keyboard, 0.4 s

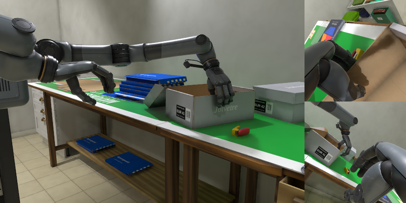R -147 120 669, 49 82 31, 70 -58 42, 35, tips 17 21 123, 26 73 124, 6 73 124, -15 73 121. L 253 204 942, 13 99 5, -28 -1 96, 26, tips 17 -25 123, 25 -68 124, 6 -67 124, -14 -67 121. Camera 1157, 0 21 98, 100 1 0

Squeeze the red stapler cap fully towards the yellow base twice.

L> r21 z2 thumb 0 1 1 index 0 -1 1 middle 0 -2 1
